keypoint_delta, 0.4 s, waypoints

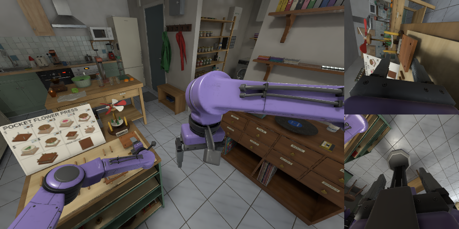R 73 309 214, 0 100 0, 99 0 14, 94. L -254 606 541, -58 24 77, 15 97 -19, 58. Camera 1536, 0 57 82, 100 0 0

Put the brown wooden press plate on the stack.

R500500500500500500500500500 L480519523500499502502499502
